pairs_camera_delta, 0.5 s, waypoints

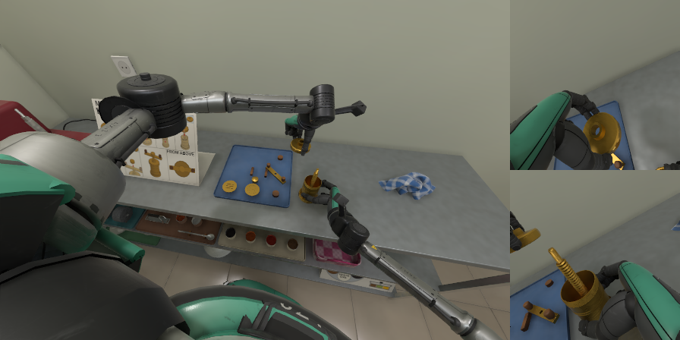R 201 70 614, -58 -16 80, 74 -52 43, 50, tips 15 13 124, 24 76 125, 6 78 125, -10 43 56, -22 42 51. L 152 -89 575, 3 65 76, 9 75 -65, 61, tips 15 -8 124, 24 -85 126, 7 -83 125, -10 -42 56, -22 -41 52. Base. Head 23 46. Camera 559, -3 -65 -76

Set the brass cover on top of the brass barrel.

R: position x=+0 y=+0 z=+0 rotation rx=+0.0 ry=+0.3 rz=-0.3 grip=-14 thumb thumb_x=+3 thumb_y=+37 thumb_z=-9 index index_x=-1 index_y=-20 index_z=-4 middle middle_x=+0 middle_y=-19 middle_z=-6 ring ring_x=+1 ring_y=-1 ring_z=+0 little little_x=+1 little_y=-1 little_z=+1 | L: position x=+42 y=+60 z=-74 rotation rx=-1.0 ry=-17.6 rz=-19.7 grip=-15 thumb thumb_x=+0 thumb_y=-15 thumb_z=-1 index index_x=+0 index_y=+7 index_z=+0 middle middle_x=+0 middle_y=+9 middle_z=-2 ring ring_x=+0 ring_y=-2 ring_z=-1 little little_x=+0 little_y=-1 little_z=-1 | base forward=+1 left=+1 turn_left=+0.0
